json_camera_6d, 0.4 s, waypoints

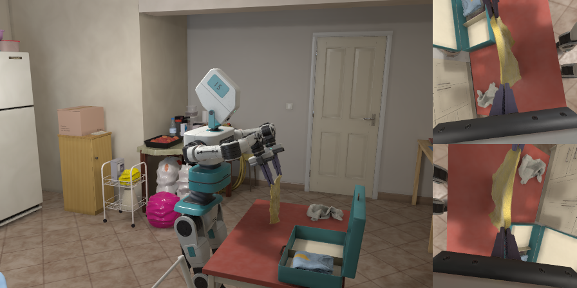R 292 209 2041, 37 93 5, 86 -33 -39, 4. L 366 172 2238, 27 96 -13, -87 30 39, 3. Base. Camera 895, 0 -98 -21
{"right": {"position": [0.292, 0.209, 2.041], "rotation": [0.345, -0.189, 0.919, 0.861, -0.325, -0.390], "gripper": 0.004}, "left": {"position": [0.366, 0.172, 2.238], "rotation": [-0.413, -0.007, -0.911, -0.871, 0.296, 0.393], "gripper": 0.003}, "base": [0.000, 0.000, 0.000]}

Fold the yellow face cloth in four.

{"right": {"position": [0.292, 0.209, 2.041], "rotation": [0.347, -0.189, 0.918, 0.861, -0.324, -0.393], "gripper": 0.000}, "left": {"position": [0.367, 0.172, 2.238], "rotation": [-0.412, -0.007, -0.911, -0.871, 0.297, 0.391], "gripper": 0.000}, "base": [0.000, 0.000, 0.000]}
